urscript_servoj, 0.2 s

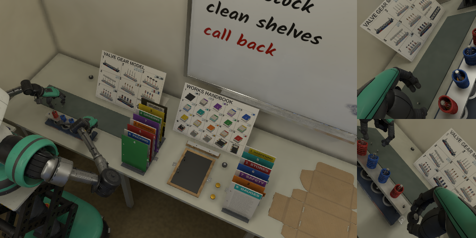R joints 33 49 -56 125 26 -68 46, 410 -93 120, -1 2 -100, 94 35 0, 22, tips 15 26 125, 24 63 125, 6 63 126, -10 42 56, -22 42 51. L joints 23 47 -35 108 43 -58 10, 485 183 101, 0 0 -100, -88 47 0, 41, tips 15 -19 125, 24 -74 125, 6 -74 125, -10 -40 66, -21 -39 60. Torso joints 298. Base. Camera -273 -937 1576, 54 25 -80, 46 -89 3
servoj([0.5698, 0.8585, -0.9809, 2.1805, 0.4498, -1.1791, 0.7951]) # right
rq_move(197) # right
set_thumb([0.015, 0.026, 0.125]) # right
set_index([0.024, 0.063, 0.125]) # right
set_middle([0.006, 0.063, 0.126]) # right
set_ring([-0.010, 0.042, 0.056]) # right
set_little([-0.022, 0.042, 0.051]) # right
servoj([0.4065, 0.8276, -0.6055, 1.8897, 0.7574, -1.0115, 0.1803]) # left
rq_move(147) # left
set_thumb([0.015, -0.019, 0.125]) # left
set_index([0.024, -0.074, 0.125]) # left
set_middle([0.006, -0.074, 0.125]) # left
set_ring([-0.010, -0.040, 0.066]) # left
set_little([-0.021, -0.039, 0.060]) # left
set_torso([0.298])
set_base([0.000, 0.000, 0.0000])

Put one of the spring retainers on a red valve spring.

servoj([0.6714, 0.7293, -1.0028, 2.1267, 0.5191, -1.2431, 0.6942]) # right
rq_move(236) # right
set_thumb([0.016, 0.040, 0.122]) # right
set_index([0.023, 0.058, 0.124]) # right
set_middle([0.007, 0.056, 0.124]) # right
set_ring([-0.011, 0.042, 0.056]) # right
set_little([-0.021, 0.041, 0.052]) # right
servoj([0.4062, 0.8278, -0.6052, 1.8894, 0.7585, -1.0108, 0.1798]) # left
rq_move(149) # left
set_base([0.000, 0.000, -0.0001])
